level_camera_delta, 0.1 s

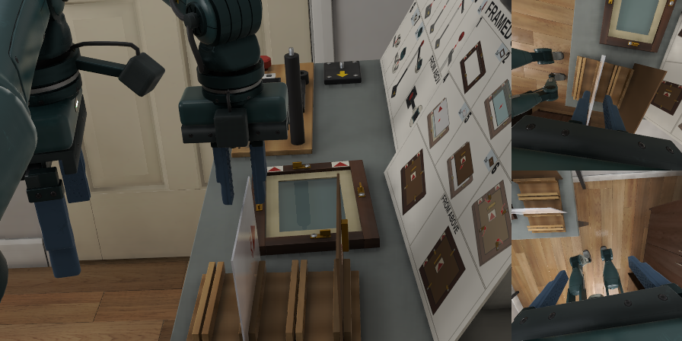R -190 362 612, 0 100 0, 11 0 -99, 110. L -55 460 817, 0 100 1, 100 0 -9, 25. Base. Camera 1415, -4 47 88, 100 9 0

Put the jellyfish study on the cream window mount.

R500500500 L500521501
